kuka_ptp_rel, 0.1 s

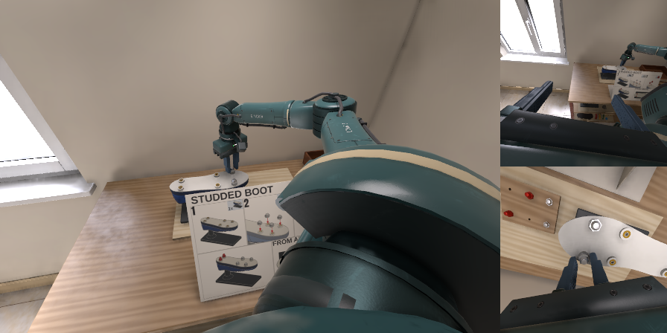R joints 80 69 -91 76 -90 79 -161, 472 -497 178, 0 1 -100, 22 97 1, 24. L joints 5 77 68 124 -52 91 -2, 266 311 600, 64 -62 -45, -74 -66 -13, 110. Torso joints 491. Base. Head -54 38. Camera 80 -70 632, 46 -64 -62, -81 -59 0

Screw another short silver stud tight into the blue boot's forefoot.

R: PTP_REL {A1 0.00, A2 -0.01, A3 0.01, A4 0.02, A5 0.01, A6 -0.03, A7 0.22}
R: GRIP(11.4)
